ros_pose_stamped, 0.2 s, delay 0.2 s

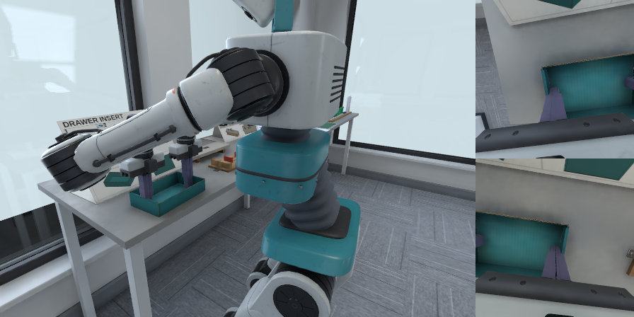R 431 -78 16, 1 0 -100, -6 -100 0, 0. L 444 109 16, 1 1 -100, -7 -100 -1, 0. Base. Camera -146 607 415, 44 -84 -32, -88 -47 0
right_pose: {position: {x: 0.4311, y: -0.0779, z: 0.0158}, orientation: {x: 0.999, y: -0.031, z: 0.004, w: 0.002}}
right_gripper: {position: 0.0000}
left_pose: {position: {x: 0.4441, y: 0.1092, z: 0.0158}, orientation: {x: -0.999, y: 0.033, z: -0.003, w: 0.003}}
left_gripper: {position: 0.0000}
base: {forward: 0.0000, left: 0.0000, turn_left: 0.000}

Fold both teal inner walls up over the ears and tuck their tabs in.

right_pose: {position: {x: 0.4319, y: -0.0766, z: 0.0191}, orientation: {x: 0.999, y: -0.032, z: -0.001, w: 0.000}}
right_gripper: {position: 0.0050}
left_pose: {position: {x: 0.4433, y: 0.1076, z: 0.0192}, orientation: {x: -0.999, y: 0.033, z: 0.001, w: 0.001}}
base: {forward: 0.0001, left: 0.0000, turn_left: 0.000}
